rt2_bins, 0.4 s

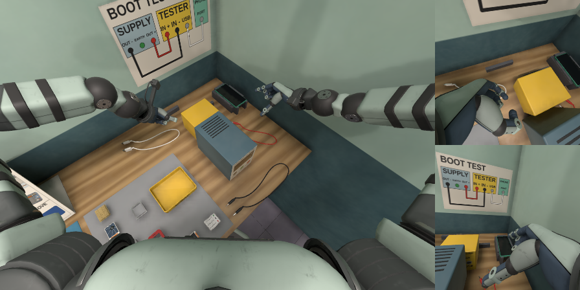R 559 -134 1015, 4 70 -71, 97 13 19, 59, tips 13 -10 103, 13 86 105, 5 37 63, -8 34 56. L 517 165 956, 8 -76 -64, -57 -56 60, 15, tips 14 -20 90, 14 -59 92, 5 -37 63, -9 -34 56. Base. Head 1 60. Camera 121 1 1469, 50 1 -87, 2 -100 0

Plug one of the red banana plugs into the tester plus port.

0 114 149 71 130 123 203 67 128 128 128 128 128 128 128 128 128 128 128 128 140 116 78 128 128 128 207 128 128 128 128 128 128 128 128 128 128 128 128 128 128 128 128 128
